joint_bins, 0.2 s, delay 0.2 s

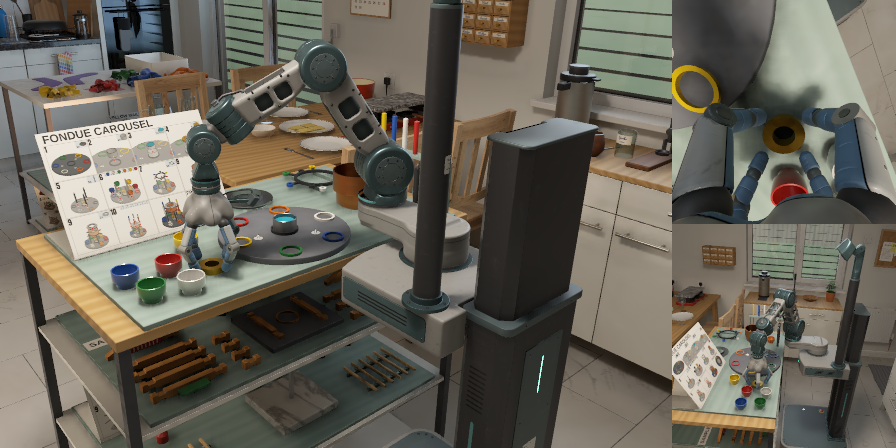R joints -1 -62 25 104 0 51 -40, 403 350 42, 0 0 -100, -22 98 0, 70, tips 0 -44 157, 45 0 157, 0 45 158, -45 0 158. Torso joints 588. Base. Camera -762 990 673, 70 -60 -39, -65 -76 1

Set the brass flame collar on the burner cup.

128 128 128 128 128 128 128 61 128 124 127 128 128 128 128 132 128 134 128 128 128 128 128 128
